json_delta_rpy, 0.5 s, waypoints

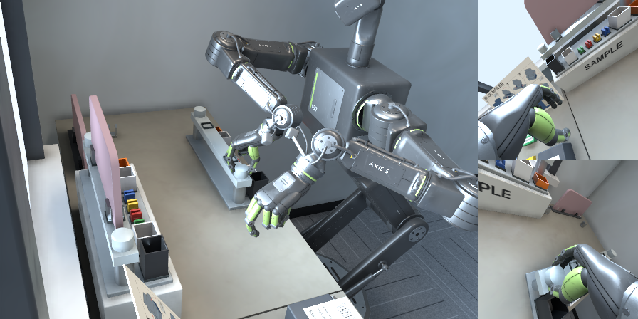R 334 6 129, 1 1 -100, 74 -67 0, 32, tips 15 22 124, 26 68 125, 7 71 125, -10 43 56, -22 42 51. L 411 362 225, 0 1 -100, -99 -13 0, 51, tips 15 -14 124, 24 -80 125, 6 -80 125, -10 -41 66, -21 -39 60. Base. Camera 793 1056 879, -33 -78 -53, -94 33 10

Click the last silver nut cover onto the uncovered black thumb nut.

{"right": {"position": {"x": -1.2, "y": 0.2, "z": -6.6}, "rotation": {"roll": 0.0, "pitch": 0.7, "yaw": 0.1}, "grip": 0.18, "thumb": {"thumb_x": 6.6, "thumb_y": 48.2, "thumb_z": -23.0}, "index": {"index_x": -5.0, "index_y": -25.1, "index_z": -9.6}, "middle": {"middle_x": -1.9, "middle_y": -24.7, "middle_z": -9.7}, "ring": {"ring_x": -0.4, "ring_y": -0.5, "ring_z": -0.3}, "little": {"little_x": 0.4, "little_y": 0.0, "little_z": -0.1}}, "left": {"position": {"x": 0.8, "y": 0.3, "z": -0.7}, "rotation": {"roll": 0.0, "pitch": 0.1, "yaw": 0.0}, "thumb": {"thumb_x": -0.2, "thumb_y": 0.7, "thumb_z": -0.2}, "index": {"index_x": 0.1, "index_y": -0.2, "index_z": 0.1}, "middle": {"middle_x": 0.0, "middle_y": -0.1, "middle_z": 0.0}, "ring": {"ring_x": 0.0, "ring_y": 0.0, "ring_z": -0.3}, "little": {"little_x": 0.4, "little_y": -0.1, "little_z": -0.5}}}
